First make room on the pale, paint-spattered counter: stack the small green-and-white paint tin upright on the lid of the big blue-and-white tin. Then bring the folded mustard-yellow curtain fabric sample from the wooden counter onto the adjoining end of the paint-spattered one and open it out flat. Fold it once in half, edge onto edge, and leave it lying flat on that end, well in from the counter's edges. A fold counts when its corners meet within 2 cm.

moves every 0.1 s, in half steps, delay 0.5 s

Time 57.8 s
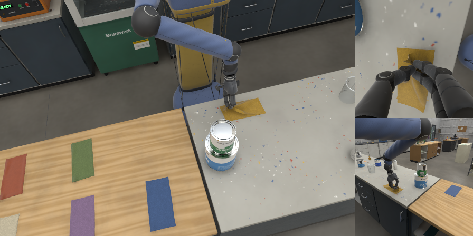C556 R549791463506596474479527594000t500493677i515507678m485506678e454648470

R489478564487500498500e504492499
R487496571487500498500e512506498
R488512570487500498500
R490532563489500499500
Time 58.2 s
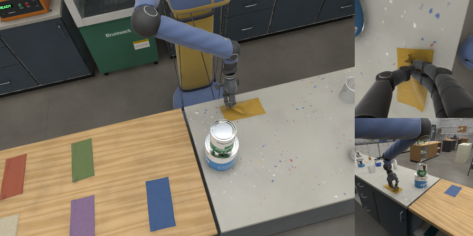C556 R548790465506596472479529593000t500493677i515507678m485506678e454648470

R491544555490500501500
R494544536
R498538523497500500500
R498520510
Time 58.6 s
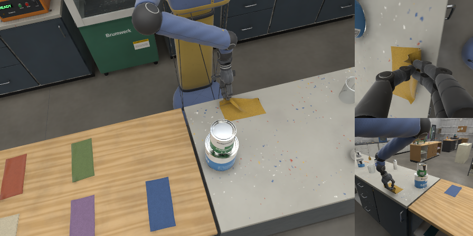C556 R545787477509593464480537591000t500493677i515507678m485506678e456646469

hold
R501498502
hold
hold
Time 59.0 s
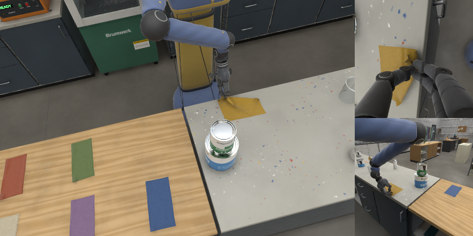C556 R544795486509591459480542589000t500493677i515507678m485506678e462654470

hold
R501494502t500527483i500480489m500480489
R501492502t500509492i500496495m500497495
R501492502t500486498i500514499m500515499
R503492503t500478500i500520501m500521501
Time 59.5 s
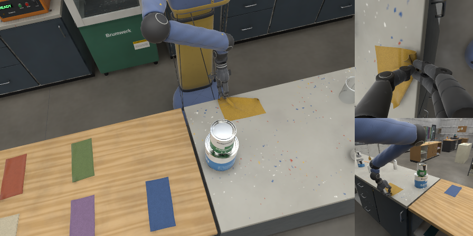C556 R543798487510590459480543588000t500493677i515507678m485506678e462657470

R503492503t500475502i500522502m500523502
R501490504t500486501i500512501m500513501
R500490503t500496500i500504500m500504500
R500490503t500501500
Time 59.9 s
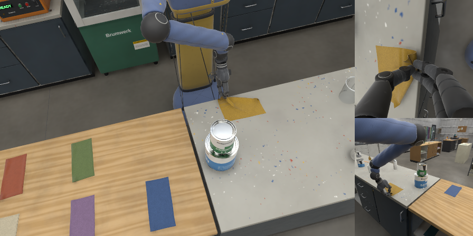C556 R543797487510591459480543588000t500493676i515507677m485507677e462657470

hold
hold
R503498503
hold
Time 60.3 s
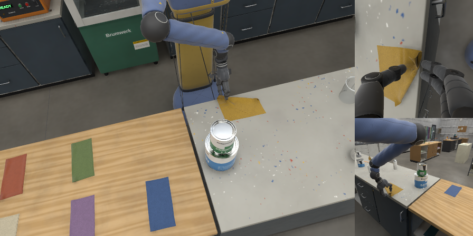C556 R543796487510590459480543588036t500470677i515528678m485528678e462656470

R503496503
R503480503e499482498
R503462500500502500500t500496500i500504500m500504500
R508454494502508499500t500487500i500512500m500513500
R514458486504514499500t500479500i500520500m500520500
R517474480506524498500t500475500i500525500m500525500
